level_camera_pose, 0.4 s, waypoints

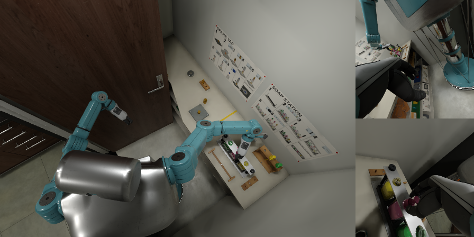R 359 1173 202, -1 100 -2, -46 -2 -89, 23, tips 16 27 124, 24 65 125, 6 66 125. L -351 1098 391, 3 100 -2, -88 3 48, 45, tips 16 -17 125, 24 -76 126, 6 -77 126. Base. Camera 2169, -2 94 34, 100 2 0
R590793301499600498454498411023t500500500i500500500m500500500 L412775348503600498412503548045t500500500i500500500m500500500 B500500500

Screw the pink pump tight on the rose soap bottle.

R590784301499600497462496408036t500494500i500507500m500507500 L412775348503600498412503548044
